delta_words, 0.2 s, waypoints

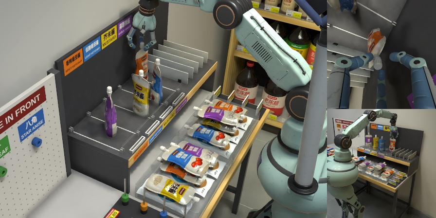R -56 862 1589, -15 98 9, -83 -17 53, 40, tips 0 -28 147, 24 14 147, -24 14 147. Base. Camera 1214, 3 60 80, 100 -4 0

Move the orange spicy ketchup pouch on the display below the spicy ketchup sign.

R down 27 tipaway 0 open 1t500500500i500500500m500500500 B500500500
